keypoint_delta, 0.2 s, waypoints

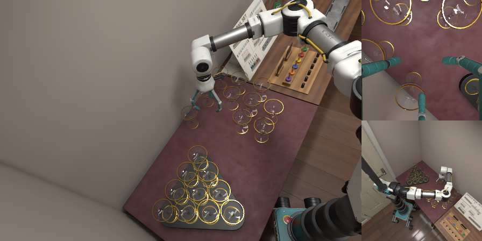R -46 897 638, 0 100 -1, -27 -1 -96, 94, tips 0 -54 200, 46 26 199, -46 27 200. Base. Camera 1069, -17 83 53, 98 20 0

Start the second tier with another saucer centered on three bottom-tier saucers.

R512500538523498497475500507t500500500i500500500m500500500 B500500500
